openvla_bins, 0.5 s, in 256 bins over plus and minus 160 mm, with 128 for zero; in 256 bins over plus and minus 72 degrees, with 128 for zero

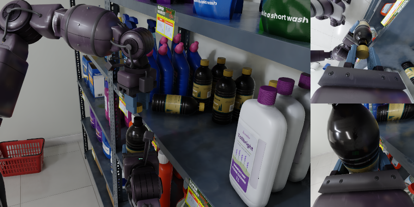R -53 143 842, -17 -37 91, 98 -5 17, 67. L -50 6 769, -3 90 43, 75 -26 61, 31. Camera 492, 3 -90 -43

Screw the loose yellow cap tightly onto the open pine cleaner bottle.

128 128 128 128 128 128 166 131 141 133 128 128 128 65
